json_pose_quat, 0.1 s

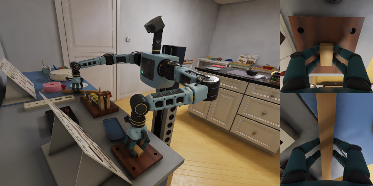R 595 -339 27, 0 0 -100, -40 -91 1, 23, tips 19 -19 130, 19 20 131, -19 20 130, -19 -20 130. L 405 462 39, -1 0 -100, -97 -23 1, 26, tips 19 21 130, 19 -21 130, -19 -21 130, -19 21 130. Base. Camera 616 859 494, -43 -82 -38, -90 44 7
{"right": {"position": [0.595, -0.339, 0.027], "rotation": [0.002, 0.978, -0.206, -0.001], "gripper": 0.023, "thumb": [0.019, -0.019, 0.130], "index": [0.019, 0.020, 0.131], "middle": [-0.019, 0.020, 0.130], "ring": [-0.019, -0.020, 0.130]}, "left": {"position": [0.405, 0.462, 0.039], "rotation": [0.001, 0.784, -0.621, -0.002], "gripper": 0.026, "thumb": [0.019, 0.021, 0.130], "index": [0.019, -0.021, 0.130], "middle": [-0.019, -0.021, 0.130], "ring": [-0.019, 0.021, 0.130]}, "base": [0.000, 0.000, 0.000]}

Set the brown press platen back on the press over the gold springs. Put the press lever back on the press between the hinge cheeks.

{"right": {"position": [0.594, -0.339, 0.061], "gripper": 0.009, "thumb": [0.019, 0.001, 0.121], "index": [0.019, -0.013, 0.113], "middle": [-0.019, -0.012, 0.114], "ring": [-0.019, 0.012, 0.114]}, "left": {"position": [0.406, 0.462, 0.074], "gripper": 0.011, "thumb": [0.019, 0.000, 0.121], "index": [0.019, 0.010, 0.115], "middle": [-0.019, 0.010, 0.114], "ring": [-0.019, -0.011, 0.114]}}
